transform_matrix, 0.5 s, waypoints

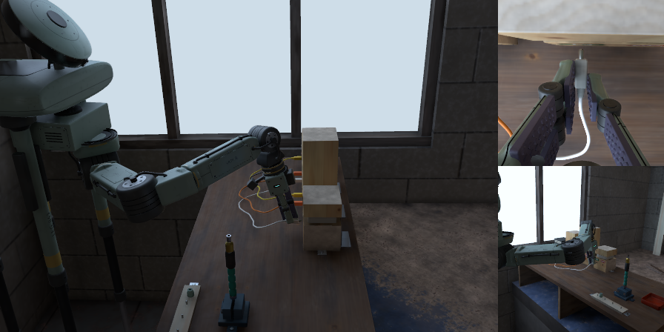R 791 40 62, 26 5 -97, 19 -98 0, 11. Base. Camera 1039 -1153 768, -26 87 -41, 96 27 -5
matrix: 0.947 0.195 0.257 0.791 0.188 -0.981 0.050 0.040 0.262 0.001 -0.965 0.062; gripper: 0.011
base: 0.000 0.000 0.000

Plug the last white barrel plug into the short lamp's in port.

matrix: 0.942 0.195 0.272 0.807 0.188 -0.981 0.053 0.042 0.277 0.001 -0.961 0.062; gripper: 0.000
